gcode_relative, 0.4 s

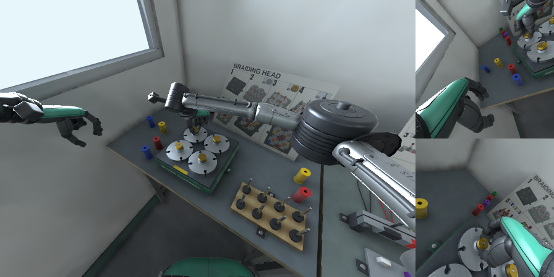R 586 62 90, 0 0 -100, 93 -37 0, 18, tips 11 31 124, 23 64 125, 5 64 125, -10 43 56, -22 42 51. L 466 387 158, 0 0 -100, -96 26 0, 38, tips 15 -20 124, 24 -73 125, 6 -73 126, -10 -40 66, -21 -39 60. Base. Head 1 36. Camera 155 0 468, 71 1 -71, 2 -100 0

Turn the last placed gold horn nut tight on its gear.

T1 G91 G1 X-0.6 Y0.5 Z0.2 A0.1 B0.1 C-1.9 S0.0
T1 M100 (thumb) 1.8 0.7 -1.1
T1 M100 (middle) 0.2 -1.2 -0.6
T2 G91 G1 X0.0 Y0.0 Z0.0 A0.0 B0.0 C0.0 S38.2
